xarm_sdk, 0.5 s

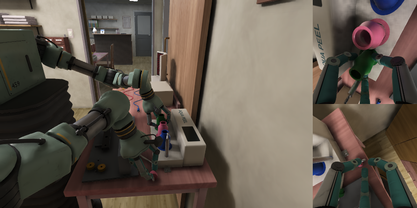R 544 -216 64, 40 -9 -91, -81 -50 -31, 19, tips 0 -18 147, 15 9 146, -15 9 147. L 610 67 69, 39 6 -92, -67 -67 -33, 40, tips 0 27 146, 24 -14 146, -26 -15 146. Base. Camera 528 -599 475, 8 91 -42, 100 -8 2
right.set_servo_cartesian([543.5, -216.2, 64.4, -161.2, -15.8, -63.4])
right.set_gripper_position(116)
right.move_thumb(0.0, -17.8, 146.8)
right.move_index(15.3, 8.7, 146.4)
right.move_middle(-15.4, 8.7, 146.9)
left.set_servo_cartesian([610.4, 66.9, 69.4, -160.4, -12.6, -49.4])
left.set_gripper_position(241)
left.move_thumb(0.0, 26.8, 145.9)
left.move_index(23.6, -14.5, 145.6)
left.move_middle(-26.0, -14.8, 146.0)
base.move(0.0, 0.0, 0.0)

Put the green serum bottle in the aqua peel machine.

right.set_servo_cartesian([548.2, -216.6, 51.2, -164.8, -13.3, -62.8])
right.set_gripper_position(118)
right.move_thumb(0.0, -18.0, 146.9)
right.move_index(15.5, 8.6, 146.8)
right.move_middle(-15.8, 8.8, 147.0)
left.set_servo_cartesian([610.4, 66.9, 71.1, -160.4, -12.7, -49.4])
left.set_gripper_position(264)
left.move_thumb(0.0, 29.8, 146.0)
left.move_index(25.4, -15.6, 145.8)
left.move_middle(-28.0, -16.1, 146.2)
